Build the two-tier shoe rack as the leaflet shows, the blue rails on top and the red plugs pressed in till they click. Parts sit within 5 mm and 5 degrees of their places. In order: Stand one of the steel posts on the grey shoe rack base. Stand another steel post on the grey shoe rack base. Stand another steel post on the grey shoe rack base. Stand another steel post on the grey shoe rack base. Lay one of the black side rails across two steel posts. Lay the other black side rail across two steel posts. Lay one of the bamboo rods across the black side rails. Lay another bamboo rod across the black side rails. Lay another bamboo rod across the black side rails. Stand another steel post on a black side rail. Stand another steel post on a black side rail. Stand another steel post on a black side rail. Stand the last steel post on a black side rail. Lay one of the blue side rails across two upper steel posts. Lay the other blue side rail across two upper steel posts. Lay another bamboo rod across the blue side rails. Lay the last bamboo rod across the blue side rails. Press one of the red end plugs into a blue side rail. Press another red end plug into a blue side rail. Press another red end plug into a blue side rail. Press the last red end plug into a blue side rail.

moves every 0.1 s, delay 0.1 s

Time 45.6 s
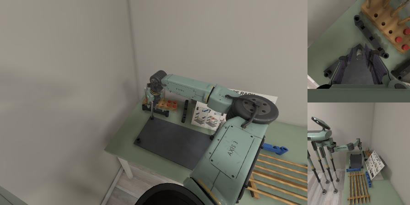C540 R497616386484594530588500548034e572556304

R500494500
R500482500
R502470504501501500500
R506463511500503500500
R513467524500505500500
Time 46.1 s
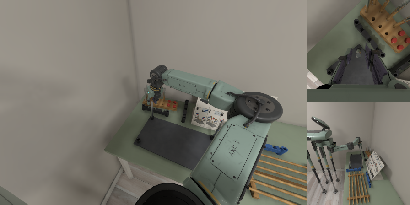C540 R498607387484594530588500547036e571553303

R520478538500507500500
R525489548500509500500
R527495552500510500500
R527498551500510500500
R528499552501510499500
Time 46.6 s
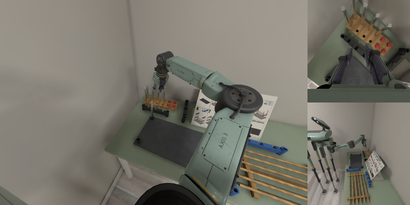C540 R509599408488594531594501534036e563551310

R527499551501510499500
R527498550501509499500
R522499542501508499500
R517501532502506499500
R510504520502504499500
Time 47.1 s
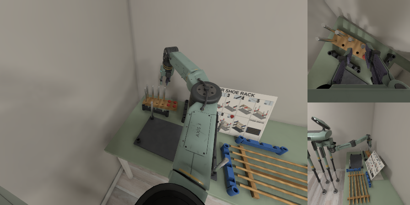C540 R522598432493594532598501519036e546556324

R505506509
R501507503
R501506501
R500504500
hold
